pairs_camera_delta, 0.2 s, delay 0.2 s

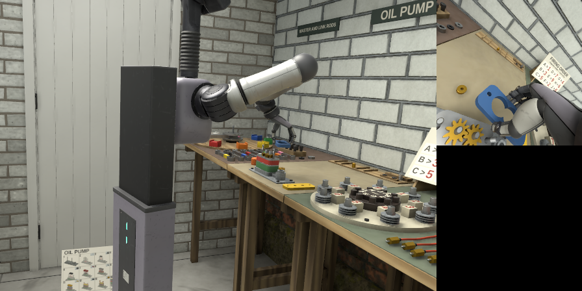R 255 -15 1510, -6 97 25, 100 5 5, 46, tips 12 10 105, 18 69 106, 3 69 105, -11 69 102. Base. Camera 1203, 6 -99 -16

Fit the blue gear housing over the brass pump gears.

position x=-47 y=-10 z=+19 rotation rx=+1.0 ry=-18.7 rz=-3.0 grip=-15 thumb thumb_x=+1 thumb_y=+27 thumb_z=-6 index index_x=+0 index_y=-14 index_z=-2 middle middle_x=+0 middle_y=-8 middle_z=-1 ring ring_x=+0 ring_y=-3 ring_z=+0
